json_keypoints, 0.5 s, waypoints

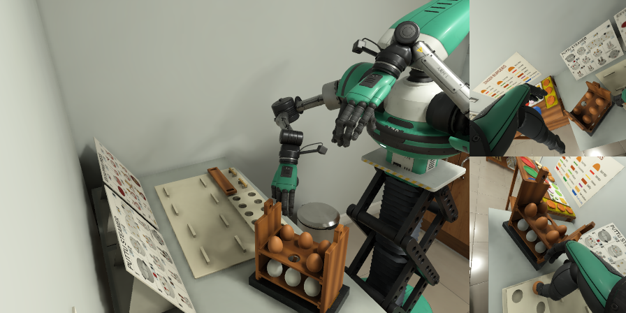R 444 -102 178, -2 0 -100, 77 64 -2, 50, tips 15 14 124, 23 79 125, 6 79 126, -10 40 66, -21 39 60. L 456 124 512, 0 0 -100, -100 0 0, 96, tips 15 12 123, 21 -106 124, 4 -106 125, -13 -107 122, -28 -104 102. Base. Camera 1076 606 829, -47 -76 -44, -84 54 -4
{"right": {"points": [446.7, -102.8, 297.5, 417.0, -124.9, 178.0, 470.8, -79.9, 177.0], "thumb": [14.5, 14.2, 124.4], "index": [23.4, 79.3, 125.3], "middle": [6.5, 79.4, 125.6], "ring": [-9.8, 40.4, 65.9], "little": [-21.3, 39.2, 59.5]}, "left": {"points": [456.3, 124.7, 632.0, 398.1, 124.6, 512.1, 514.1, 124.4, 511.9], "thumb": [15.1, 12.0, 123.1], "index": [21.1, -105.7, 124.2], "middle": [4.0, -106.2, 125.3], "ring": [-12.5, -106.9, 121.6], "little": [-28.1, -104.4, 102.2]}, "base": [0.0, 0.0, 0.000]}

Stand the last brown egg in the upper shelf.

{"right": {"points": [478.9, -153.1, 198.7, 450.6, -173.1, 78.6, 508.4, -133.1, 78.9], "thumb": [14.6, 13.9, 124.4], "index": [23.4, 79.5, 125.3], "middle": [6.4, 79.5, 125.6], "ring": [-9.9, 40.4, 65.1], "little": [-21.0, 39.3, 59.6]}, "left": {"points": [456.9, 124.8, 631.8, 398.6, 124.8, 511.9, 514.6, 124.7, 511.7]}}
